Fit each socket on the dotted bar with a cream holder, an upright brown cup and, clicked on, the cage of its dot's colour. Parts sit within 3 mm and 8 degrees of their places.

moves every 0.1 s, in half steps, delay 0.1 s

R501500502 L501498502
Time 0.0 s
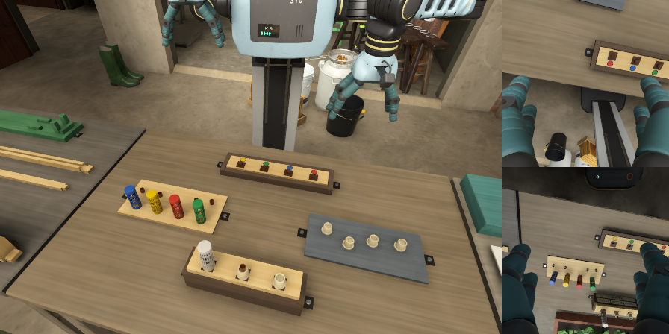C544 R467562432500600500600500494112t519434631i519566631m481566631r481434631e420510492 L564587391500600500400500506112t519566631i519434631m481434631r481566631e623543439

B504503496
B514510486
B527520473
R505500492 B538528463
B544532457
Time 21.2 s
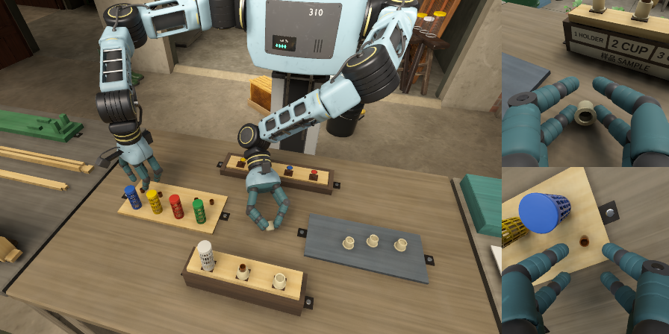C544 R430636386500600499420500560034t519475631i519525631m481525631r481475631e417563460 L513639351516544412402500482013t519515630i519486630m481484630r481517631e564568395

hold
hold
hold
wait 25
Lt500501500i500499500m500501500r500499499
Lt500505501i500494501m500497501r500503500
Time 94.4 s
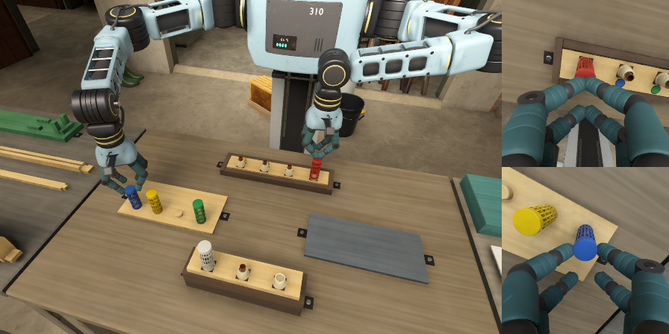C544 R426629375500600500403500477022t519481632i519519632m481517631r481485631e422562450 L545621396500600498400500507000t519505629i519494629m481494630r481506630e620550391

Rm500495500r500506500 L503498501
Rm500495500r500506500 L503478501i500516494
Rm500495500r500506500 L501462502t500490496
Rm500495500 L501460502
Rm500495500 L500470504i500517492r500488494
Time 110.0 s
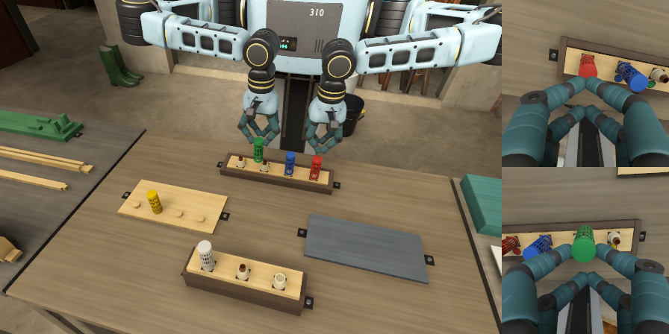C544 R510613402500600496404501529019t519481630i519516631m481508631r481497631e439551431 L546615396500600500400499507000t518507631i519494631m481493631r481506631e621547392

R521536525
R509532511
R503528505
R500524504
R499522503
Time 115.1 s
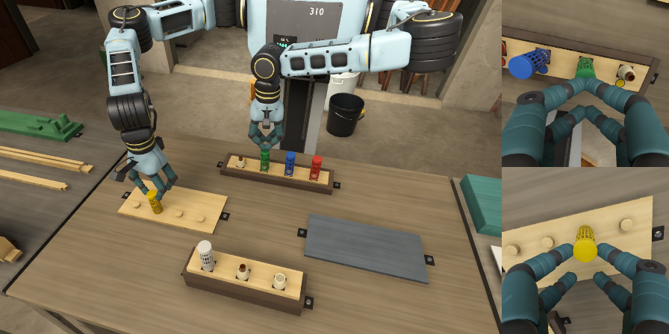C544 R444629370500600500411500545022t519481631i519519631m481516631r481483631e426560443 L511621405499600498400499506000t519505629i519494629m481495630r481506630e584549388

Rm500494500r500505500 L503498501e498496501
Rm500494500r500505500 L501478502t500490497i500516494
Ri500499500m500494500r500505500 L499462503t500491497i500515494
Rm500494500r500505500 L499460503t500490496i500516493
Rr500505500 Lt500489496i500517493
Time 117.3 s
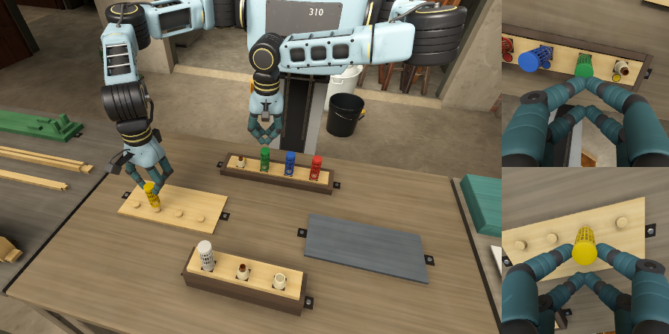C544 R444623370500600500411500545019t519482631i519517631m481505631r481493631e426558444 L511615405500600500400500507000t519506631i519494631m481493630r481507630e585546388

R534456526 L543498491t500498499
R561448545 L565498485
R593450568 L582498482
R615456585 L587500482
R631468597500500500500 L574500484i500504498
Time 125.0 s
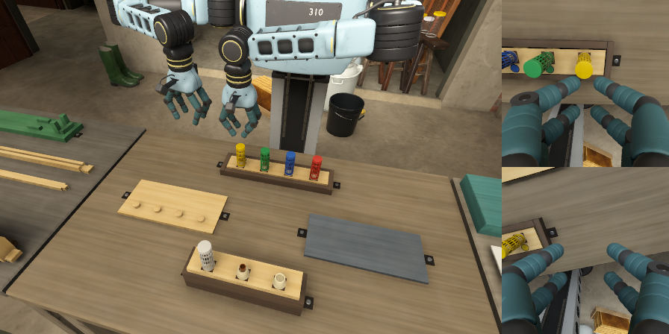C544 R460607418500600500411500545044t519470631i519530631m481530631r481470631e413555478 L495610409500600500403500524030t518524631i519478631m481478631r481522631e570545393

L544428516t500505500m500493500r500507500
L548448518t500501500
L544468516i500499500
L529486511
Lt500499500i500501500r500499500
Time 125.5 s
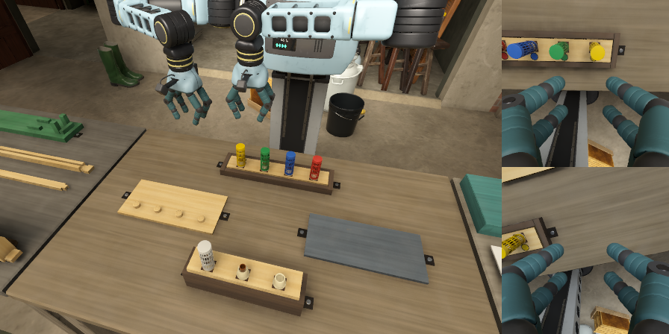C544 R460607418500600500411500545044t519470631i519530631m481530631r481470631e413555478 L503600412500600500403500524042t518529631i519471631m481471631r481529631e576540392

hold
hold
hold
hold
hold
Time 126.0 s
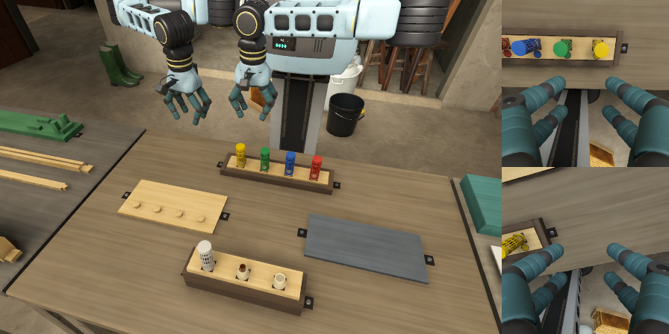C544 R460607418500600500411500545044t519470631i519530631m481530631r481470631e413555478 L503600412500600500403500524041t518529631i519472631m481471631r481528631e577540391

hold
hold
hold
hold
hold
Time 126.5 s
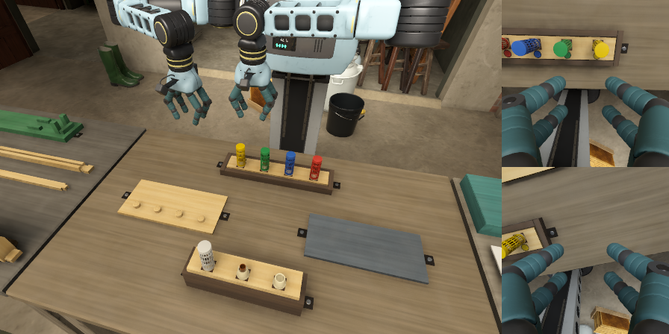C544 R460607418500600500411500545044t519470631i519530631m481530631r481470631e413555478 L503600412500600500403500524041t518528631i519472631m481471631r481528631e577540391

done
